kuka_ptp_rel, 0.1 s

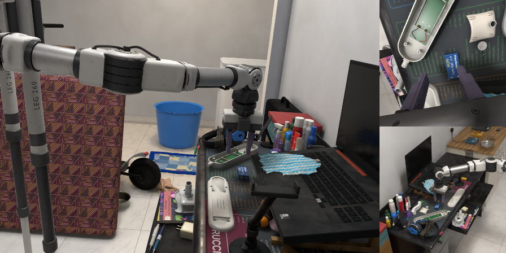R joints -34 84 -90 51 -92 84 -53, 572 593 85, -5 4 -100, 68 74 0, 50. Torso joints 643. Camera 1119 -140 438, -69 66 -31, 68 73 6

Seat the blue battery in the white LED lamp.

PTP_REL {A1 -1.41, A2 -0.60, A3 0.06, A4 -3.11, A5 -0.09, A6 -1.11, A7 -1.04}
